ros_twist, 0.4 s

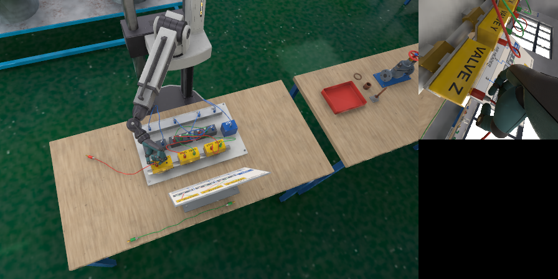R 664 -290 958, 89 -32 -34, 34 94 1, 3, tips 18 31 104, 19 64 105, 6 35 85, -9 31 77, -18 31 68. Base. Camera 1163 -326 2276, -37 23 -90, 36 93 9

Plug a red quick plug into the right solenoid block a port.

twist: {linear: {x: -0.016, y: 0.004, z: 0.006}, angular: {x: 0.00, y: 0.00, z: 0.00}}
gripper: {position: 0.005}
thumb: {thumb_x: 0.000, thumb_y: 0.000, thumb_z: 0.000}
index: {index_x: -0.002, index_y: -0.002, index_z: 0.000}
middle: {middle_x: 0.000, middle_y: 0.000, middle_z: 0.000}
ring: {ring_x: 0.000, ring_y: 0.000, ring_z: 0.000}
little: {little_x: -0.001, little_y: 0.002, little_z: 0.002}
cmd_vel: {linear: {x: 0.000, y: 0.000}, angular: {z: 0.000}}
